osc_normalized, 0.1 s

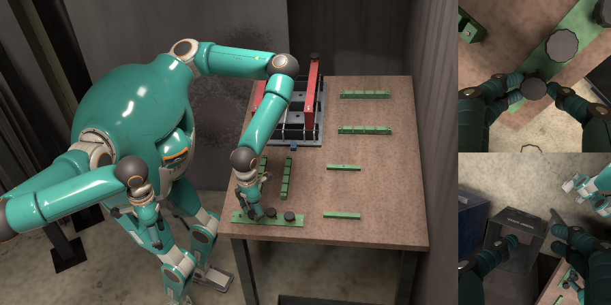R 310 -322 259, 0 0 -100, -68 73 0, 39, tips 0 -29 146, 12 27 147, -12 27 147. L 392 -18 38, 0 0 -100, 86 -51 0, 26, tips 0 22 145, 12 -21 147, -12 -21 147. Base. Camera 975 -824 1267, -44 57 -69, 86 49 -14

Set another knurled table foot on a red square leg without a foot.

[0.000, 0.000, 0.000, 0.000, 0.000, 0.000, 0.37, 0.000, 0.000, 0.000, 0.000, 0.000, 0.000, 0.000, 0.000, 0.000, 0.000, 0.000, 0.000, 0.000, 0.000, 0.000, 0.85, 0.000, -0.010, -0.001, 0.000, 0.015, -0.006, 0.000, 0.007, -0.001, 0.000, 0.000, 0.000]
